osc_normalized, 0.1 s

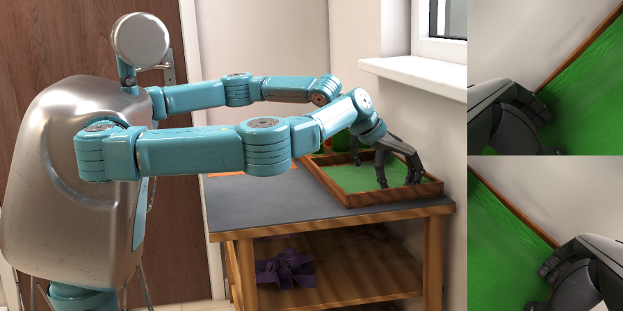R 770 -100 24, 0 1 -100, 100 1 0, 37, tips 15 21 124, 21 73 125, 4 73 125. L 769 100 24, 0 0 -100, -100 -1 0, 37, tips 15 -21 124, 21 -73 125, 4 -73 125. Base. Camera 359 -1169 442, 4 96 -28, 99 -7 -9

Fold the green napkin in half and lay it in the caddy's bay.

[0.000, 0.000, -0.008, 0.000, 0.000, 0.000, 0.20, 0.000, 0.000, 0.000, 0.000, 0.000, 0.000, 0.000, 0.000, 0.000, 0.003, -0.001, -0.007, 0.000, 0.000, 0.000, 0.20, 0.000, 0.000, 0.000, 0.000, -0.006, 0.000, 0.000, 0.000, 0.000, 0.000, 0.000, 0.000]
